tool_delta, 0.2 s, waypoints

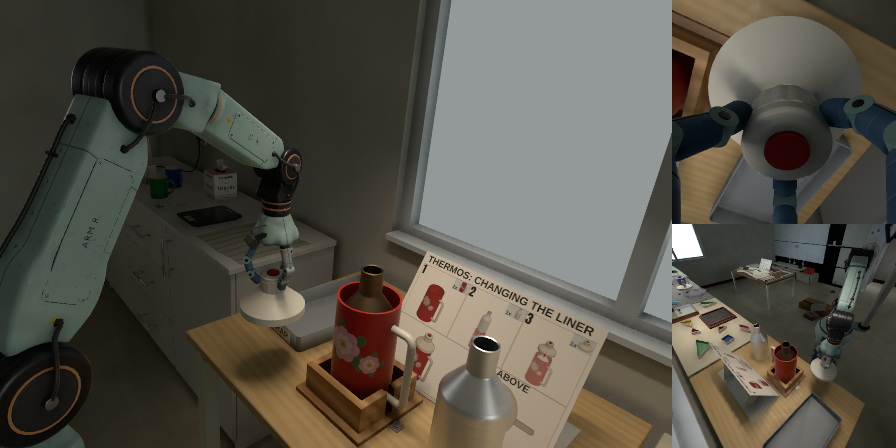R -101 456 867, -1 100 -1, -59 0 81, 50, tips 0 -32 146, 30 17 146, -27 17 145. Camera 700, 3 35 94, 100 -7 0

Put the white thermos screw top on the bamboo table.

R510514549500500523485t500531486i464476478m534479479
